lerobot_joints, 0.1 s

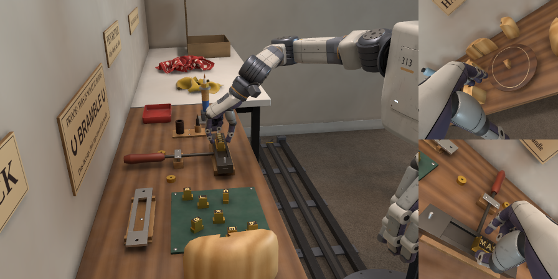R joints 65 71 -70 123 -132 76 -113, 511 -312 75, 0 0 -100, 98 -22 0, 18, tips 16 24 124, 15 70 126, 6 43 72, -10 41 64, -22 39 57. L joints 55 72 -18 113 74 -97 28, 490 400 271, 0 0 -100, -100 0 0, 96, tips 15 12 123, 21 -106 124, 4 -106 125, -13 -107 122, -28 -104 102. Torso joints 593. Base. Camera 818 654 539, -25 -87 -42, -96 29 -3
{"right_j1.pos": 65.3, "right_j2.pos": 70.8, "right_j3.pos": -70.0, "right_j4.pos": 123.4, "right_j5.pos": -132.2, "right_j6.pos": 76.0, "right_j7.pos": -112.5, "right_grip.pos": 19, "right_thumb_x.pos": 15.5, "right_thumb_y.pos": 23.6, "right_thumb_z.pos": 124.3, "right_index_x.pos": 15.3, "right_index_y.pos": 70.3, "right_index_z.pos": 125.6, "right_middle_x.pos": 6.1, "right_middle_y.pos": 43.4, "right_middle_z.pos": 72.1, "right_ring_x.pos": -10.1, "right_ring_y.pos": 40.7, "right_ring_z.pos": 63.5, "right_little_x.pos": -21.5, "right_little_y.pos": 39.5, "right_little_z.pos": 57.3, "left_j1.pos": 55.0, "left_j2.pos": 71.7, "left_j3.pos": -18.5, "left_j4.pos": 112.9, "left_j5.pos": 74.0, "left_j6.pos": -97.0, "left_j7.pos": 27.7, "left_grip.pos": 100, "left_thumb_x.pos": 15.1, "left_thumb_y.pos": 12.0, "left_thumb_z.pos": 123.1, "left_index_x.pos": 21.1, "left_index_y.pos": -105.7, "left_index_z.pos": 124.2, "left_middle_x.pos": 4.0, "left_middle_y.pos": -106.2, "left_middle_z.pos": 125.3, "left_ring_x.pos": -12.5, "left_ring_y.pos": -106.9, "left_ring_z.pos": 121.5, "left_little_x.pos": -28.1, "left_little_y.pos": -104.4, "left_little_z.pos": 102.2, "t1.pos": 593.0, "forward.pos": 0.0, "left.pos": 0.0, "turn_left.pos": 0.0}

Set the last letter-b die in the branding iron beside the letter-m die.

{"right_j1.pos": 67.9, "right_j2.pos": 66.1, "right_j3.pos": -69.0, "right_j4.pos": 122.0, "right_j5.pos": -130.5, "right_j6.pos": 79.6, "right_j7.pos": -113.9, "right_grip.pos": 19, "right_thumb_x.pos": 15.5, "right_thumb_y.pos": 23.7, "right_thumb_z.pos": 124.3, "right_index_x.pos": 14.8, "right_index_y.pos": 70.8, "right_index_z.pos": 125.7, "right_middle_x.pos": 6.1, "right_middle_y.pos": 43.4, "right_middle_z.pos": 74.1, "right_ring_x.pos": -10.1, "right_ring_y.pos": 40.4, "right_ring_z.pos": 64.9, "right_little_x.pos": -21.5, "right_little_y.pos": 39.5, "right_little_z.pos": 59.3, "left_j1.pos": 55.0, "left_j2.pos": 71.6, "left_j3.pos": -18.6, "left_j4.pos": 112.7, "left_j5.pos": 73.9, "left_j6.pos": -97.0, "left_j7.pos": 27.6, "left_grip.pos": 100, "left_thumb_x.pos": 15.1, "left_thumb_y.pos": 12.0, "left_thumb_z.pos": 123.1, "left_index_x.pos": 21.1, "left_index_y.pos": -105.7, "left_index_z.pos": 124.2, "left_middle_x.pos": 4.0, "left_middle_y.pos": -106.2, "left_middle_z.pos": 125.3, "left_ring_x.pos": -12.5, "left_ring_y.pos": -106.9, "left_ring_z.pos": 121.5, "left_little_x.pos": -28.1, "left_little_y.pos": -104.4, "left_little_z.pos": 102.2, "t1.pos": 592.9, "forward.pos": 0.0, "left.pos": 0.0, "turn_left.pos": 0.0}
